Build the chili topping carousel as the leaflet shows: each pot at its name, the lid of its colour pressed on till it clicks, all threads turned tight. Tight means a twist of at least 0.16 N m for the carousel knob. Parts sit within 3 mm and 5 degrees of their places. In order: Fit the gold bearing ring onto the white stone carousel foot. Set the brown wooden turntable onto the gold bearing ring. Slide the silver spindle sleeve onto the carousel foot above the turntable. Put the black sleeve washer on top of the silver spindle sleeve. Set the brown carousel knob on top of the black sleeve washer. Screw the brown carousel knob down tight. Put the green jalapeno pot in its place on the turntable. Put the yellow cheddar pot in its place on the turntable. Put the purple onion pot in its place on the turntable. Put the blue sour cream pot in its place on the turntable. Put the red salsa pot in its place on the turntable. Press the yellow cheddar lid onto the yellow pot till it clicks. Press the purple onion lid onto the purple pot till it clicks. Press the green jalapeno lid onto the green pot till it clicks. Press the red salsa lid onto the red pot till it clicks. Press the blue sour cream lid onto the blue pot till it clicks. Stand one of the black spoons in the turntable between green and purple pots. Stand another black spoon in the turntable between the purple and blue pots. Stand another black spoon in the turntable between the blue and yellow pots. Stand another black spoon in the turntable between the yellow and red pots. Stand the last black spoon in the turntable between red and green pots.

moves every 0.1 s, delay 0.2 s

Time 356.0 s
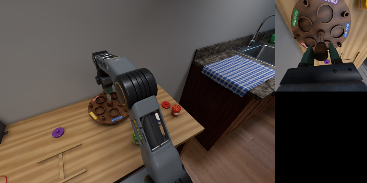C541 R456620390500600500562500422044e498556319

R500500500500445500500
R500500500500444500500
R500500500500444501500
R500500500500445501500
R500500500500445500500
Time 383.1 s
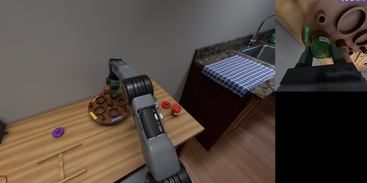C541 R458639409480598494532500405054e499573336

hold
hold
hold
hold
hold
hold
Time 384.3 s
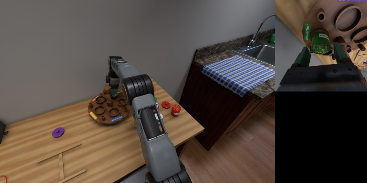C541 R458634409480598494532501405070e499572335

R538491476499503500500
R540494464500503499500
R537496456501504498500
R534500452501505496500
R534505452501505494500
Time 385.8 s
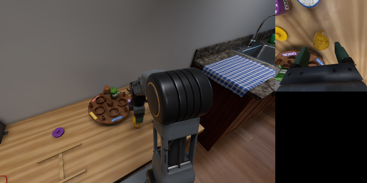C541 R500641361500600500516500401075e518541295

R500508500
R499515500
R499520500
R500520500
R500519500
R500516500
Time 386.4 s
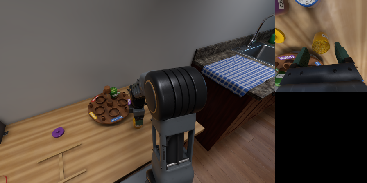C541 R500647361500600500516500401075e517542299

R500509500
hold
hold
R500500500500500500471
hold
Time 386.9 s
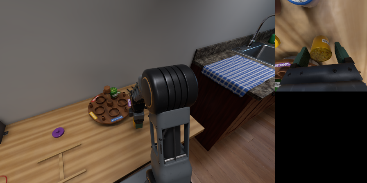C541 R500654361500600500516500401075e515544303

hold
hold
hold
hold
hold
hold
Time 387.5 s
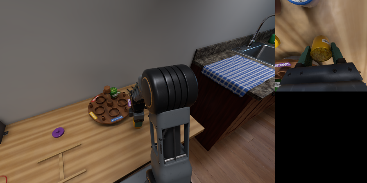C541 R500654361500600500516500401055e515544303

R500489500
R497476499
R485464497
R471458495
R458458498
R449462503
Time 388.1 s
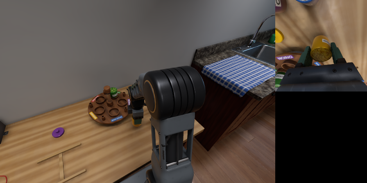C541 R497645360500600500515500401054e516542297

R443470509
R440478513
R438486514500500499500
R437494515500499499500
R442506520
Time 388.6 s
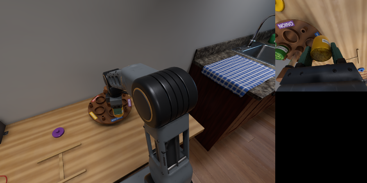C541 R470626362500600500515500401054e510542297

R452515525
R469516525500501501500
R484513521500501502500
R494508513
hold
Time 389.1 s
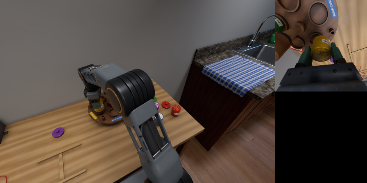C541 R444629373502600500516499401054e494553311

hold
hold
R501506501
R501513501
R501515501
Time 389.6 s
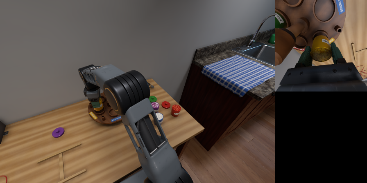C541 R442631376500600500515500401054e492556314

R500514500
R500514499
R500512499
R500507500
hold
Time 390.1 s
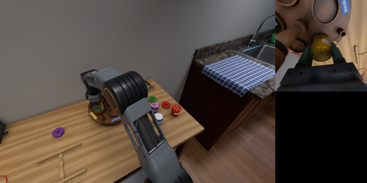C541 R442639376500600500515500401054e491557316

hold
R500501500500500500515
hold
hold
hold
hold
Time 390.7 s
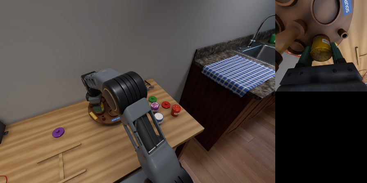C541 R442640377500600500515500401058e491558316

hold
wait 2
R500490500
R501480499
R504475493500497499500
R508476486500492498505
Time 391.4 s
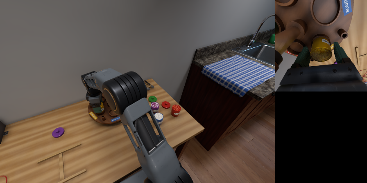C541 R442639376500600500515500401069e491558316

R520483479501486497500
R535491476501481497500
R548496484501481498500
R556498497500482499500
R559499508499484500500
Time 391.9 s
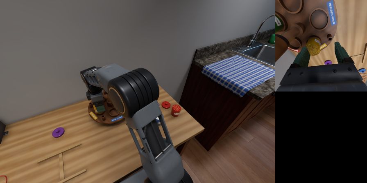C541 R451629368504600502534500406074e498549306

R558500513499485501500
R558503517499484501500
R558505519499483501500
R556508520499482501500
R556510520500481500500
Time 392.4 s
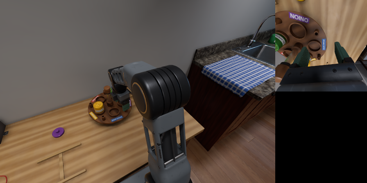C541 R481629372502600502561500421074e511544301

R555514520500481500500
R555517520499482500500
R552518518499483500500
R547518516500484500500
R535514512500488500500
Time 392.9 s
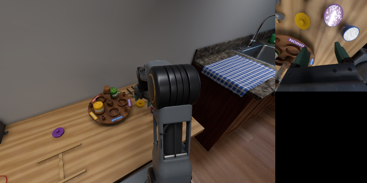C541 R511635382500600500584500446074e519546308

R524509509500492499500
R512505505
R504502502
R501500500500500500500
hold
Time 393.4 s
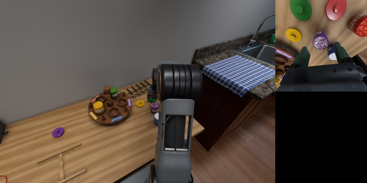C541 R527641388500600500593500464074e524549315

hold
R499507501
R499515501
R500519500
R500519499
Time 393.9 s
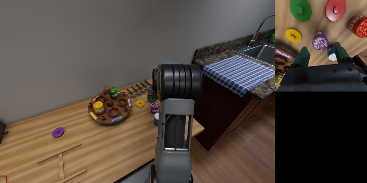C541 R527642388500600500593500464074e525549316

R500518500
R500516500
R500509500
hold
hold
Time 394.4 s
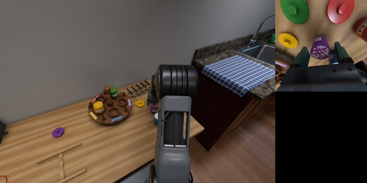C541 R527652388500600500593500464074e525552320

R500500500501500500471
hold
R500500500500500500500
hold
hold
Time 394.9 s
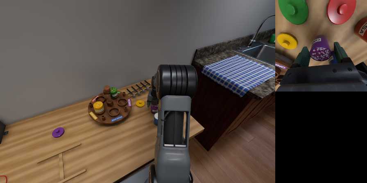C541 R527653388500600500593500464067e525553320

hold
hold
hold
R500489500
R497477500500498500500
R486470502500488500500
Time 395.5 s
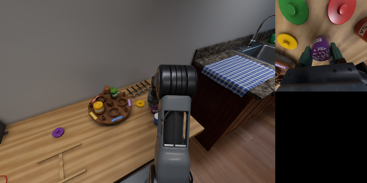C541 R527653388500600500593500464055e525553320

R473470504500477500500
R464470505500469500500
R460472505500465500500
R457473506500464500500
R455475506500464501500
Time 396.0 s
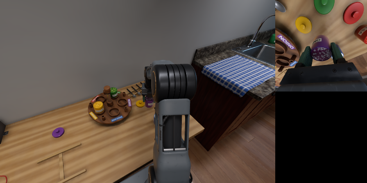C541 R515637389500600500600500500055e521549315

R453481506500463501500
R451490506500463500500
R449500506500465500500
R450507505500468501500
R461508503500475501500
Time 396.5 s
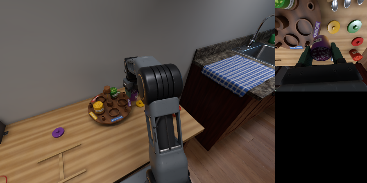C541 R490628392501600500577499563055e513550315

R474506502500483500500
R488503501500492500500
hold
hold
hold
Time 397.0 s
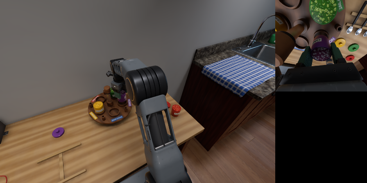C541 R475631394500600500552500586055e505555320

R500506500
R501513500
R501515499
R501514499
R500513500
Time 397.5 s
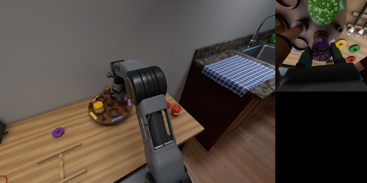C541 R475634394500600500552500585055e505555320

R500512500
R500507500
hold
R500501500
hold
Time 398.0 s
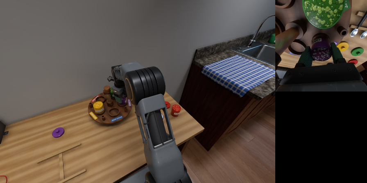C541 R475640394500600500552500585055e504557322

R500501500500500500515
hold
hold
hold
hold
hold
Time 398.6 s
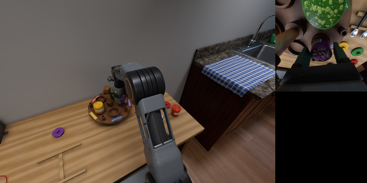C541 R475640394500600500552500585070e504557322

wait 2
R500489500
R501478499
R508477495
R518482490500500500505
R533493482
R546503476
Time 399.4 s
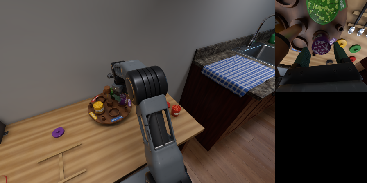C541 R476633393500600500552500585070e506554320

R553509473
R556510472
R557511471
R557511472
R554512473
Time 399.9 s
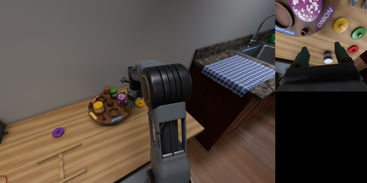C541 R500635380500600500552500585075e516546307

R550511475
R538509481
R525506488
R513504494
hold
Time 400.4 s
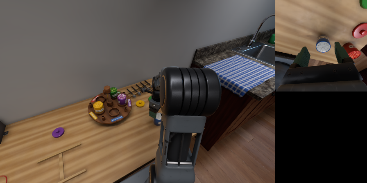C541 R527641367500600500552500585075e524542299

R500500500500500500500
hold
hold
R500508501
R500515502
R500519501
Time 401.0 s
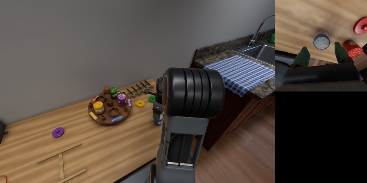C541 R530641365500600500552500585075e525542298

R500520500
R500519500
R500515500
R500509500
hold
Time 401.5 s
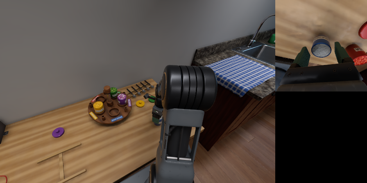C541 R530651366500600500552500585075e525544304

hold
R500499500500500500471
hold
hold
hold
hold
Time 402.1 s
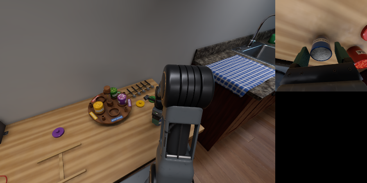C541 R530653366500600500552500585072e525545306

hold
hold
hold
R500491500
R499481500
R489473500500499500500
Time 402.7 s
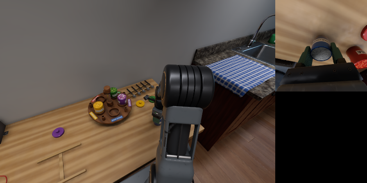C541 R530653366500600500552500585054e525545306

R476471501500498500500
R462471502500497500500
R453472502500496500500
R449472501500495500500
R449472502500495500500
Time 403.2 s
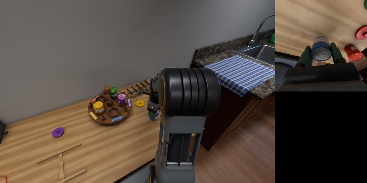C541 R521640366500600500550500587054e522542297

R448474503500496501500
R446479505500496501500
R444488508500496501500
R444498510500496501500
R447508511500496501500
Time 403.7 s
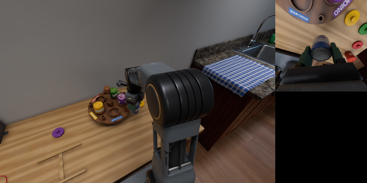C541 R493626367501600500542499591054e517541295

R454514511500497501500
R466514509500498500500
R478511506
R489506503500499501500
hold
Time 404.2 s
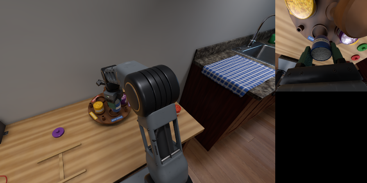C541 R467629372501600500537500593054e506546305

hold
hold
R500507500
R500513500
R500515500
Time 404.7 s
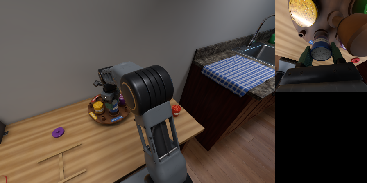C541 R465631373500600500536500593054e504547307

R500514500
R500514499
R500512500
R500507500
hold
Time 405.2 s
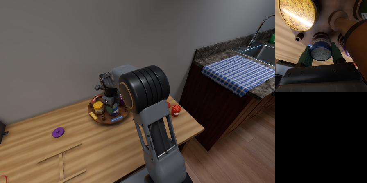C541 R464639373500600500536500593054e503549309

hold
R500502500500500500515
hold
hold
hold
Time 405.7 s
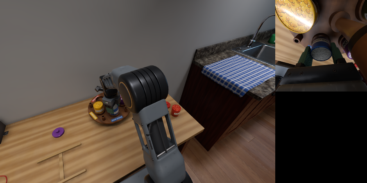C541 R464640373500600500536500593055e502549310

hold
R500499500
hold
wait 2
R500490500
R501480500
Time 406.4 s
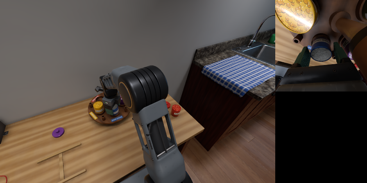C541 R464640373500600500536500593069e502549310

R508476501500502500500
R518479502500504500500
R534486503500507500500
R549493504500510500505
R557499505500512500500
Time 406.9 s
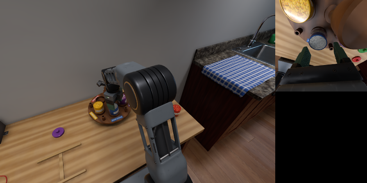C541 R470631374499600500540500592069e506547306

R559502505500512500500
R560504505500512499500
R561506505500513499500
R560507506500513499500
R559507506500513499500
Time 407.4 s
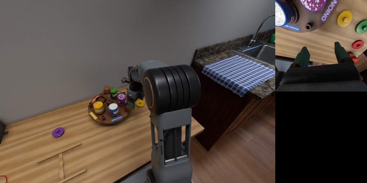C541 R501631376499600500559500581074e516544303

R560508505500512499500
R560509505500512500500
R560511506500513500500
R559512506500513499500
R556512505500511499500
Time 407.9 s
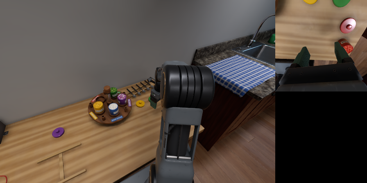C541 R533635379499600500576501565074e525544305

R551512504500510499500
R539510504500508499500
R526507503500505499500
R512503501500503499500
R504501501
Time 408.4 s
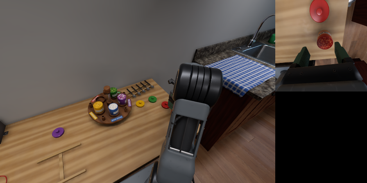C541 R558641381499600500587500549074e535548312

hold
hold
hold
hold
R500507501
R500515502
